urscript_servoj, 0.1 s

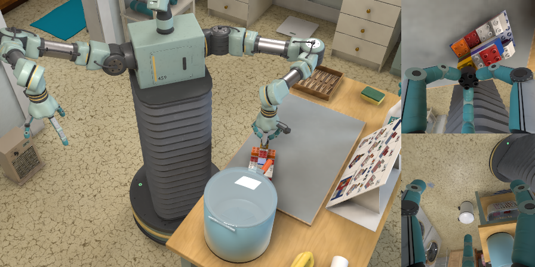R joints 7 114 8 109 -102 118 71, 321 -477 339, 0 0 -100, 0 100 0, 142, tips 0 -82 147, 71 41 147, -71 41 147. L joints 95 62 -99 124 -123 101 1, 402 294 128, 1 0 -100, 87 -49 1, 27, tips 0 22 132, 18 -10 132, -18 -10 132. Torso joints 405. Base. Camera 1474 -262 1426, -66 18 -73, 28 96 -1
servoj([0.1263, 1.9866, 0.1403, 1.9000, -1.7848, 2.0661, 1.2333]) # right
rq_move(0) # right
set_thumb([0.000, -0.082, 0.147]) # right
set_index([0.071, 0.041, 0.147]) # right
set_middle([-0.071, 0.041, 0.147]) # right
servoj([1.6546, 1.0805, -1.7272, 2.1625, -2.1464, 1.7697, 0.0219]) # left
rq_move(207) # left
set_thumb([0.000, 0.022, 0.132]) # left
set_index([0.018, -0.010, 0.132]) # left
set_middle([-0.018, -0.010, 0.132]) # left
set_torso([0.405])
set_base([0.000, 0.000, 0.0000])

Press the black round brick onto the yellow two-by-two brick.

servoj([1.6468, 1.0805, -1.7286, 2.1588, -2.1489, 1.7622, 0.0220]) # left
rq_move(234) # left
set_thumb([0.000, 0.018, 0.129]) # left
set_index([0.010, -0.006, 0.127]) # left
set_middle([-0.010, -0.006, 0.127]) # left
set_base([0.000, 0.000, -0.0003])
